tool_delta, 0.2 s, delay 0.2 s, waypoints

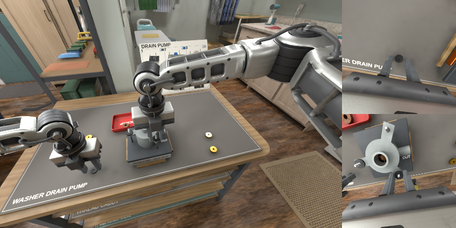R -50 346 273, 0 100 0, 97 0 25, 23. L -269 434 210, 0 100 -1, 97 0 25, 34. Base. Camera 466, 0 67 74, 100 0 0

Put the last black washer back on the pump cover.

R500500501500499500495 L500500511500500500500 B499500500
